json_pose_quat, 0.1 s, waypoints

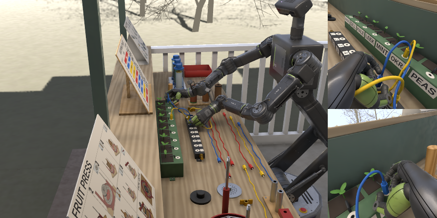R 705 -149 80, 73 27 -63, 52 -82 24, 10, tips 19 29 106, 18 66 108, 6 43 71, -10 42 62, -22 40 55. L 600 65 44, 77 -21 -60, -35 -93 -12, 14, tips 18 -27 108, 17 -67 108, 6 -44 72, -10 -40 65, -21 -39 59. Base. Camera 814 1810 886, -4 -92 -40, -100 5 -2
{"right": {"position": [0.705, -0.149, 0.080], "rotation": [0.009, -0.851, -0.300, -0.432], "gripper": 0.010, "thumb": [0.019, 0.029, 0.106], "index": [0.018, 0.066, 0.108], "middle": [0.006, 0.043, 0.071], "ring": [-0.010, 0.042, 0.062], "little": [-0.022, 0.040, 0.055]}, "left": {"position": [0.600, 0.065, 0.044], "rotation": [0.027, 0.874, -0.186, 0.449], "gripper": 0.014, "thumb": [0.018, -0.027, 0.108], "index": [0.017, -0.067, 0.108], "middle": [0.006, -0.044, 0.072], "ring": [-0.010, -0.040, 0.065], "little": [-0.021, -0.039, 0.059]}, "base": [0.000, 0.000, 0.000]}

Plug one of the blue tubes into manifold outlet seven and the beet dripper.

{"right": {"rotation": [0.013, -0.852, -0.297, -0.432], "gripper": 0.011, "thumb": [0.017, 0.027, 0.106], "index": [0.018, 0.065, 0.107], "middle": [0.006, 0.044, 0.073], "ring": [-0.010, 0.041, 0.063], "little": [-0.021, 0.040, 0.057]}, "left": {"position": [0.601, 0.065, 0.043], "rotation": [0.030, 0.876, -0.184, 0.446], "gripper": 0.016, "thumb": [0.017, -0.024, 0.107], "middle": [0.007, -0.044, 0.074], "ring": [-0.010, -0.040, 0.066]}, "base": [0.000, 0.000, 0.001]}
